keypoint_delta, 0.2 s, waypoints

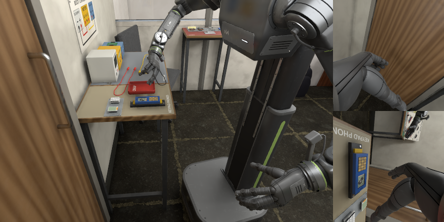R -96 396 813, -67 64 -38, 49 0 -87, 81, tips 13 -11 103, 20 89 104, 5 90 105, -9 34 57, -18 33 52. L 199 411 291, -68 48 55, 60 -7 80, 81, tips 13 10 103, 18 -89 104, 3 -90 105, -11 -90 102, -24 -88 86. Base. Camera 517, 0 58 81, 100 -1 0

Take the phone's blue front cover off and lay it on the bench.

R499500497505505504502504502t500505501i500493501m500495500r500500499l500500498 L500500499 B500500500
